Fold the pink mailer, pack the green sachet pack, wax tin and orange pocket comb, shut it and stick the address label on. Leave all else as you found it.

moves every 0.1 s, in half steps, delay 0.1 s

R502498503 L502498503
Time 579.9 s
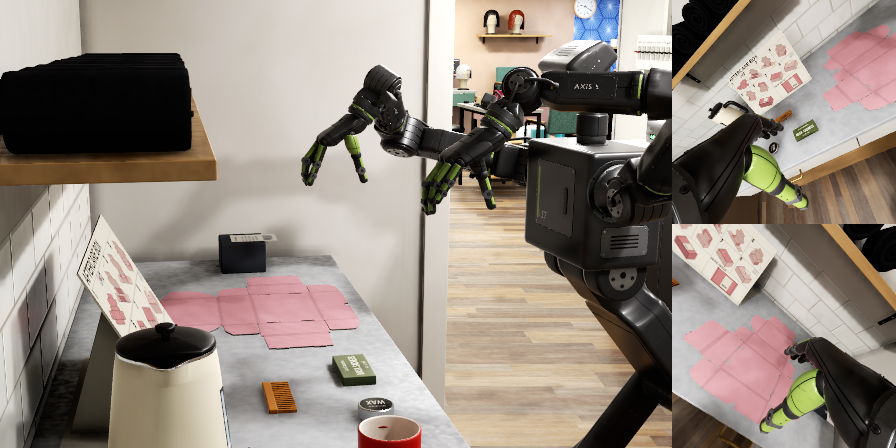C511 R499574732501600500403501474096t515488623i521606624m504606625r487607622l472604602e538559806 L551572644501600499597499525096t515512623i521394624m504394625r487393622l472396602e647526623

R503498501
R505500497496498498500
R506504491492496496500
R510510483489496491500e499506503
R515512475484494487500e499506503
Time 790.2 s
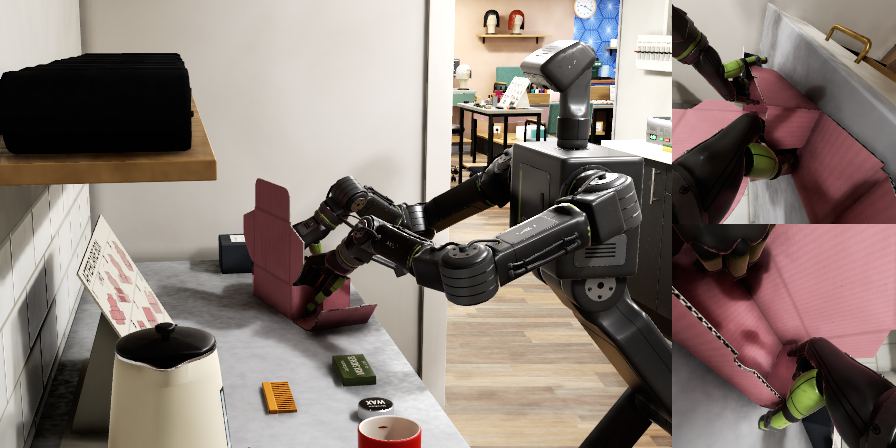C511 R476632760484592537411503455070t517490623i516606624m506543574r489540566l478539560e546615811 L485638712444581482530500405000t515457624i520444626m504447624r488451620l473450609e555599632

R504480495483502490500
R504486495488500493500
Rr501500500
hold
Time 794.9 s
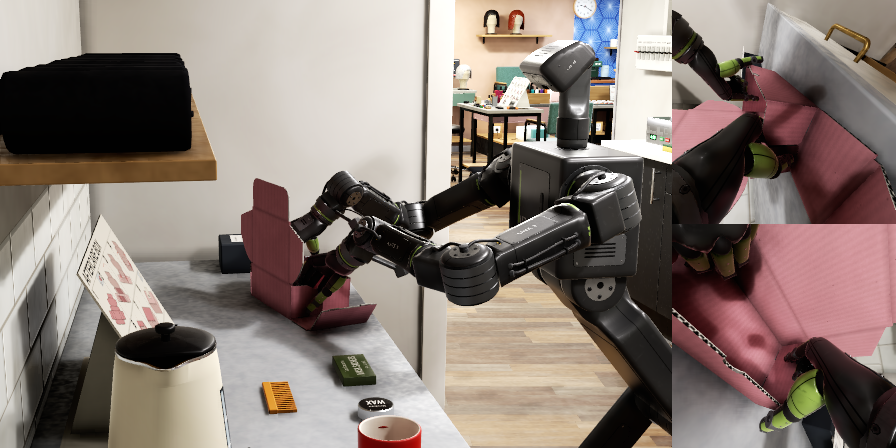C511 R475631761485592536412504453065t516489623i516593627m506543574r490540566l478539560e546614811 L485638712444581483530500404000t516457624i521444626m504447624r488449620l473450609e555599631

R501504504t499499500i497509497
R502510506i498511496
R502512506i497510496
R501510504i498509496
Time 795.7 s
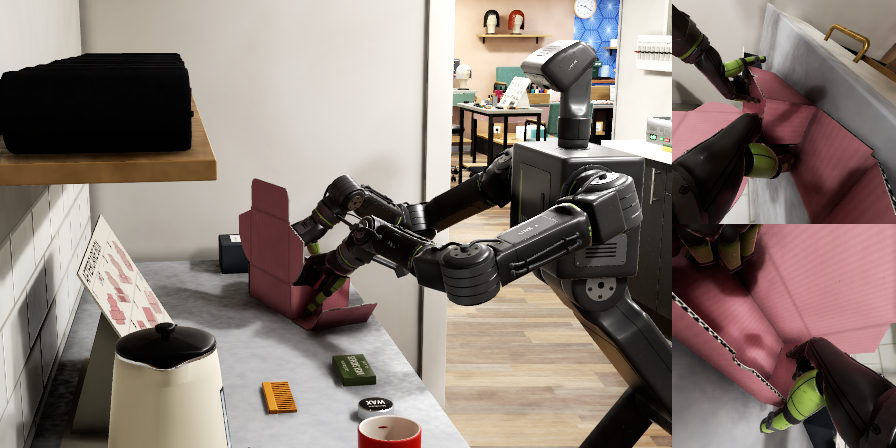C511 R475633762483591537412503453070t515488623i516603625m506543574r491540565l478539560e547615812 L485638711444581482530500404000t516457624i521444626m503447624r488449620l473450609e555599632

R501522504i497508496
R501524504502502496500
R501526504502502496500
Rr499500502
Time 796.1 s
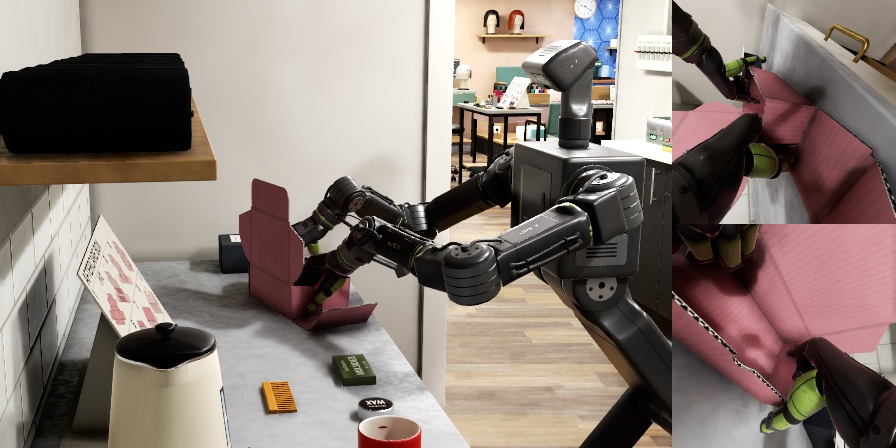C511 R475634762482591537412501453072t515488623i516606624m506543574r490540565l478539560e547615812 L485638711444581482530500404000t516457624i521444626m503446624r488449620l473450609e555599632

hold
Ri496507497
Rm500501501r500500503
Ri495506497
Ri495503498
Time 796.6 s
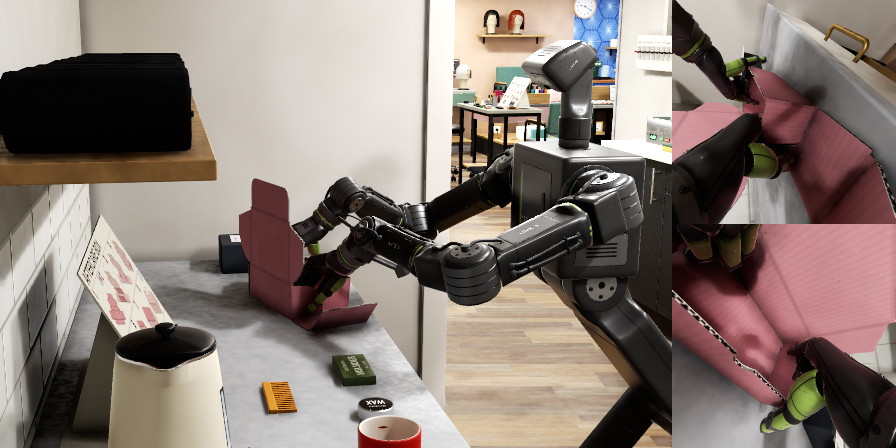C511 R474634762481591537412501453074t515488623i516610622m506544574r490540565l478539560e548615812 L485638711444581482530500404000t516457624i521444626m503446624r488449620l473450609e555599632

Ri495501499
Ri496499500
Ri496498500
Ri496497500m500500499
Ri496496501r499501503
Ri496495501 Li498523489r501507497l501502499
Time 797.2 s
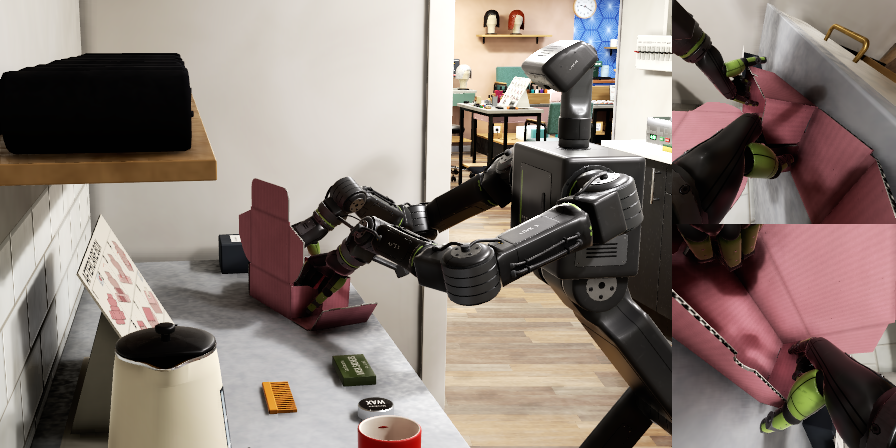C511 R474634762481591537412500453074t515488623i516610622m506544574r490540565l478539560e548615812 L485638711444581482530500404000t516457624i521444626m503447624r487449620l473450609e555599632

Ri496494502
Ri496493502m501499500r500501504
Ri496492502
Ri496492502
Ri496491502
Ri496491502
Ri496490503
Ri496488503r499502504
Ri496486503m499500500
Ri496485503
Ri496485503
hold
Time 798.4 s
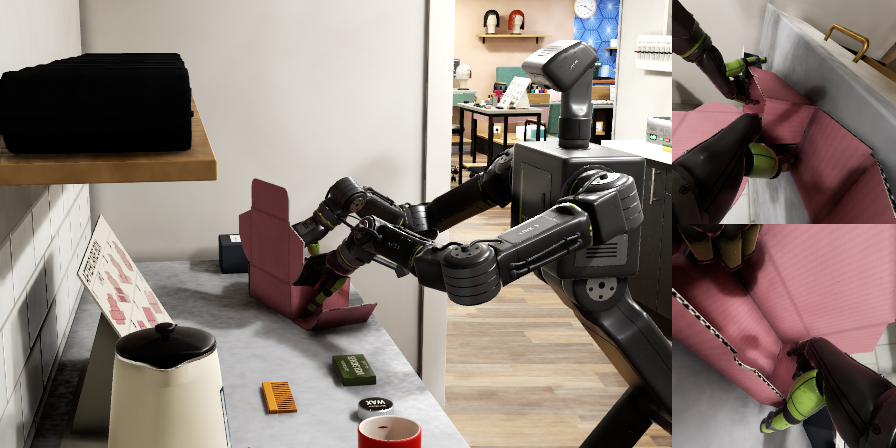C511 R474634762480591536412500452071t515488623i516604624m506543574r490540565l478539560e548615812 L485638711444581482530500404000t516457624i521444626m503447624r487449620l473450609e555599632

Rr499502505
hold
Ri495487502
hold
hold
Ri494488502
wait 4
Lt501469484m502510495
Ri493488502
hold
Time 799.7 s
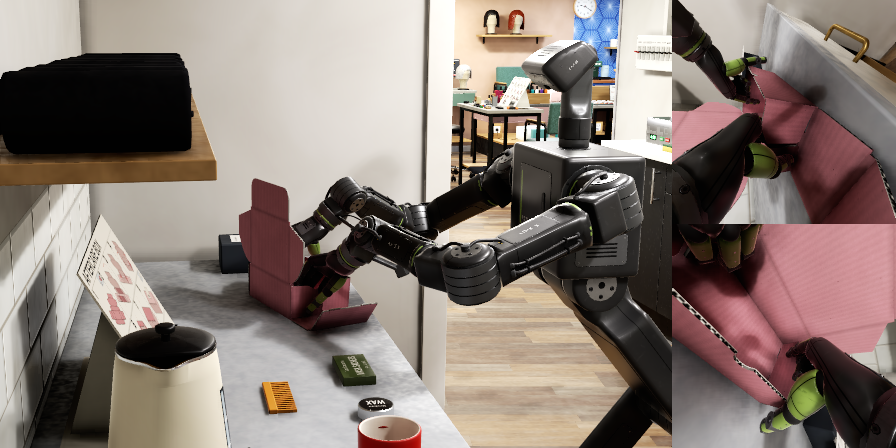C511 R475634762480591536412500452070t515488623i516603625m506543574r490540566l478539560e548615812 L485638711444581482530500404000t516457624i521445626m505446624r487449620l473450609e555599632

Rr499502505 Lt501469483m500511493
hold
hold
hold
hold
Ri492488501
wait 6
Ri491487501r500501506 Li498523489m500511494r502508497l502501499
hold
hold
R501530504r499502505 Lm501510494r501507497l501500500
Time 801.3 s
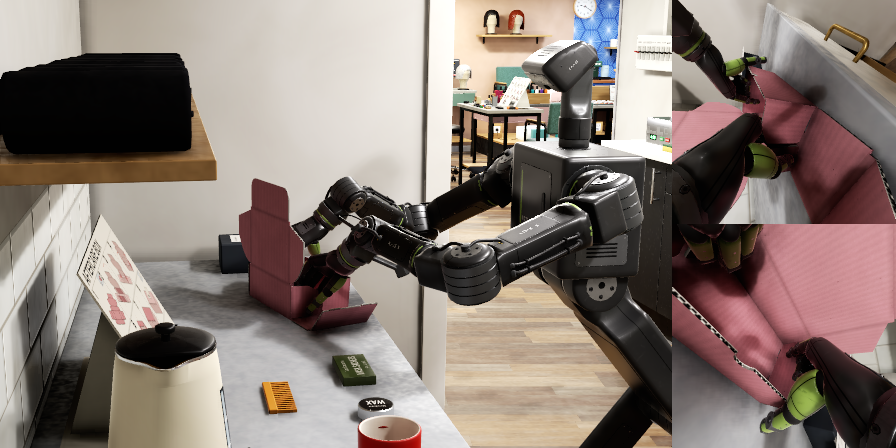C511 R475634762480591535412500452070t515488623i516602624m506543574r491539566l478539560e548615812 L485638711444581482530500404000t515457624i520445626m504447624r488449621l474449609e555599632

R501534504
R501538504
R501542504
hold
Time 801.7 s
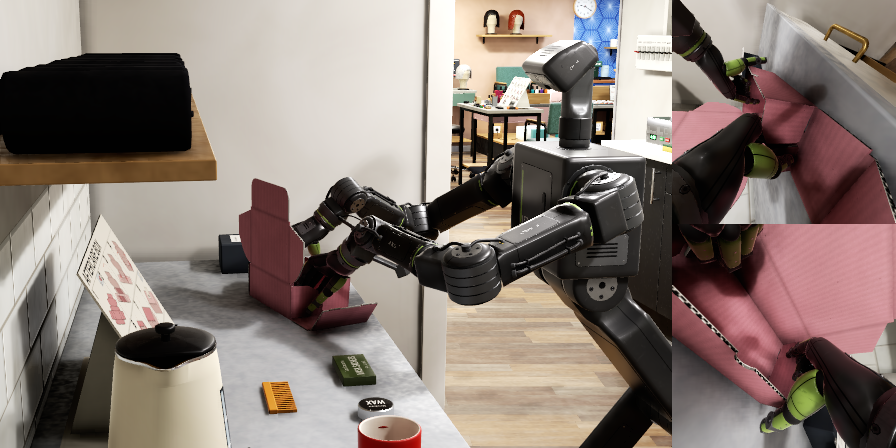C511 R474634761479591535412499452070t515488623i516602625m506543574r490540566l478539560e549616813 L485638711444581482530500404000t515457624i520445626m504446624r489449621l474449609e555599632

Ri491488501
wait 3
Lt502469483i499522489r501508496l499500500
hold
Rr498502506
Lt502468483m501510495r500507496l501501500
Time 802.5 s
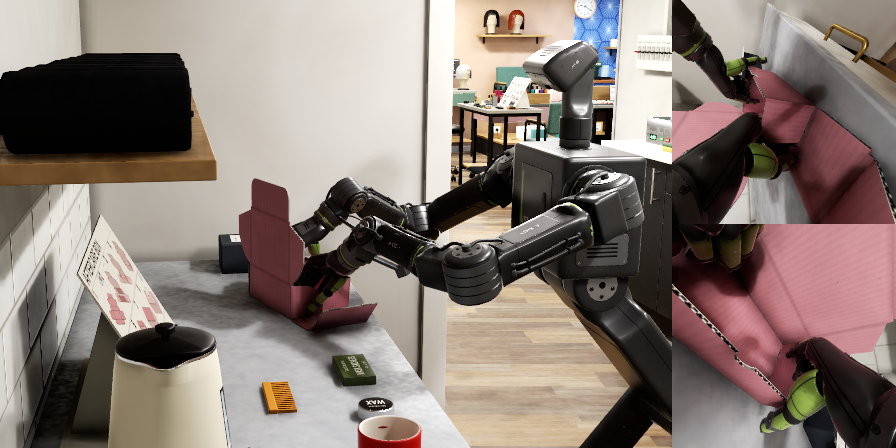C511 R474634761479591535412499452070t515488623i516602625m506543574r490540565l478539560e549616813 L485638711444581482530500405000t515457624i521445626m504447624r489449621l473448609e555599632

Rt500508502i495488502r499501503
R501538504t500511503i498490502r500501501l500500499
R502532503t500514503i499487502m501500497r500501498l501500498
R503528505t500515502i499482502r500500497l501500497 Lr502508496l500502499
R503522505i499485502m500500497r500500497
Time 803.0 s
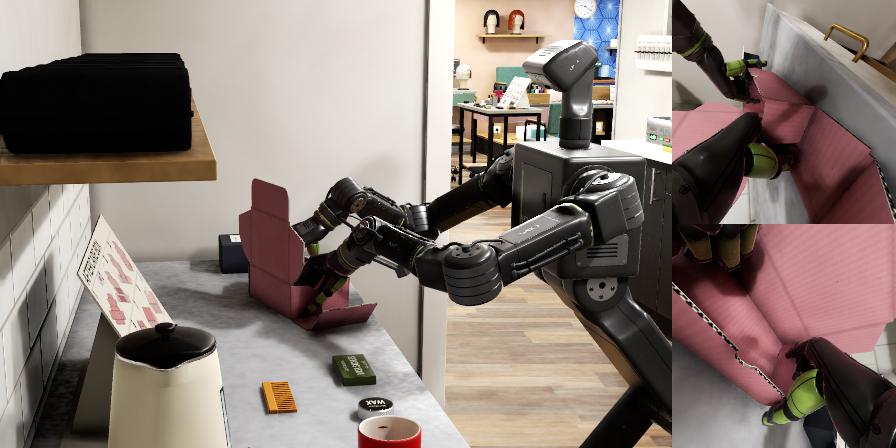C511 R474634761480591535412499452056t515499625i517597626m506543573r490541564l479539558e548616812 L485638711444581482530500404000t515457624i521445626m504447624r488449621l473449609e555599631

R503522505t501509500i498487501m500500497r500500497l501500497
Rt501503500i498493500m500500497 Lt502468483r500506497
Rt500499500i497496500m500500497r499500497l500500498
Rt500497500i497499500m500500497r499500497l500500498
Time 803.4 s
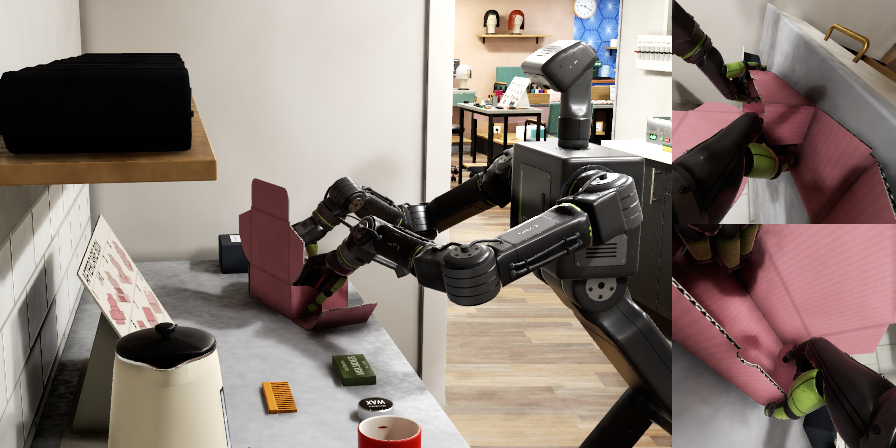C511 R474634761481591536412500452047t515505626i518590627m506543568r491542562l479539555e548615812 L485638711444581482530500404000t516457624i521445626m504447624r488449621l473449609e555599631

Rt500497500i497501500r499500497l500501499
Rt500498499i497501499r499499498
Rt500498499i497502499m500500502r500499500l500501501
Rt500498499m500500503l500500502
Rt500495499i498507499m500500506r500498504l500499504
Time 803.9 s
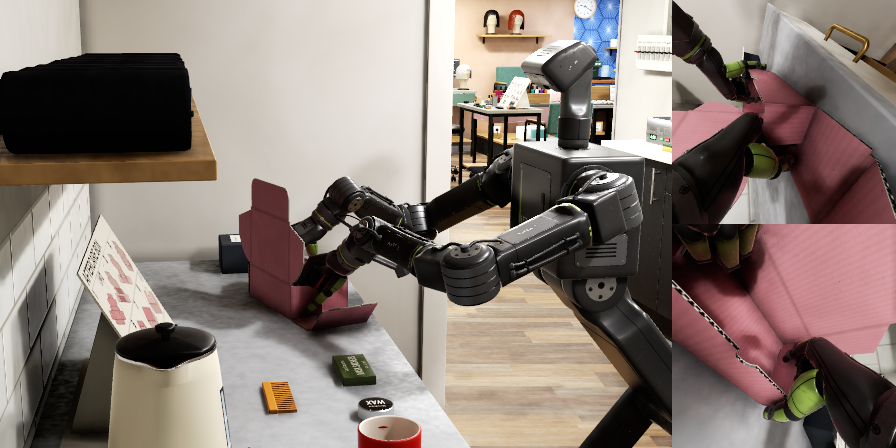C511 R474634761481591536412501453050t515502625i518591626m506543567r490542561l479540554e548615812 L485638711444581482530500404000t516457624i521445626m504447624r488449621l473449609e555599632

Ri497508499m500500506r499498505l500499504
R505524507i497508499r499498505l500500503
Ri497506498
Ri496505498l500500501
